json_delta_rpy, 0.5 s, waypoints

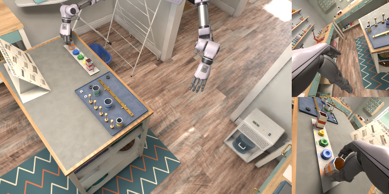R 487 -590 93, 0 -1 -100, 93 36 -1, 56, tips 15 11 124, 24 82 125, 5 82 125, -11 40 66, -27 37 59. L 592 425 293, 0 0 -100, -100 0 0, 96, tips 15 12 123, 26 -105 124, 5 -106 125, -16 -106 122, -40 -102 103. Base. Camera 1502 411 1292, -55 -17 -82, -41 91 9

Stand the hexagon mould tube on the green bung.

{"right": {"position": {"x": 4.3, "y": 7.4, "z": 51.8}, "rotation": {"roll": 0.0, "pitch": -0.1, "yaw": -0.8}, "grip": 0.57, "thumb": {"thumb_x": -0.1, "thumb_y": 0.4, "thumb_z": 0.0}, "index": {"index_x": 0.1, "index_y": -0.2, "index_z": 0.0}, "middle": {"middle_x": 0.0, "middle_y": -0.2, "middle_z": 0.0}, "ring": {"ring_x": -0.2, "ring_y": 0.0, "ring_z": 0.2}, "little": {"little_x": -0.2, "little_y": -0.2, "little_z": 0.4}}, "left": {"position": {"x": 0.0, "y": 0.0, "z": -0.1}}, "base": {"forward": 0.1, "left": 0.1, "turn_left": 0.0}}
